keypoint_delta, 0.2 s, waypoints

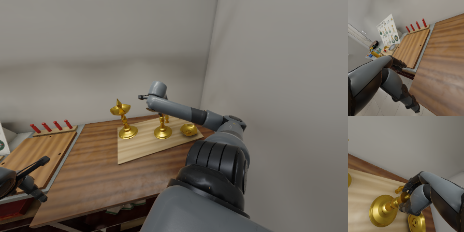R -80 425 591, 0 100 0, 9 0 100, 30, tips 16 23 124, 26 69 125, 6 70 125, -13 41 57. L -495 460 164, 0 100 0, 91 0 -42, 96, tips 17 13 122, 29 -106 123, 6 -107 125, -18 -107 121. Base. Head -65 38. Camera 618, 0 61 79, 100 0 0

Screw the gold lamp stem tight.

R501500500517499497484499503t500499499i500502500m500502499r500500500 L501499499500500501500500501 B500500500
